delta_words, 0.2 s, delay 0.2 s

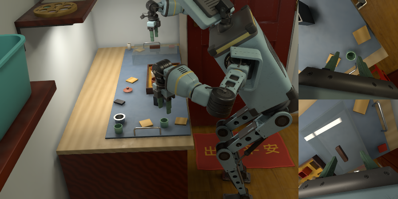R -21 775 2092, 0 100 1, 35 -1 94, 72. L 13 833 1295, 0 100 1, 57 1 -82, 54. Base. Camera 931, -4 52 86, 100 7 0

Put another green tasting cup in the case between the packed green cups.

R right 0 L left 5 down 24 near 25 tipaway 0
